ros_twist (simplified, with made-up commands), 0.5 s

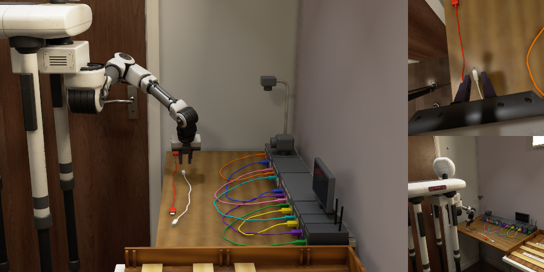R 564 249 61, -4 43 -90, 100 10 0, 24. Base. Camera 590 -1668 728, 2 96 -28, 100 -2 1

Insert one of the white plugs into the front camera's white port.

twist: {linear: {x: -0.007, y: 0.009, z: -0.003}, angular: {x: 0.00, y: 0.00, z: 0.03}}
gripper: {position: 0.024}
cmd_vel: {linear: {x: 0.000, y: 0.000}, angular: {z: 0.000}}
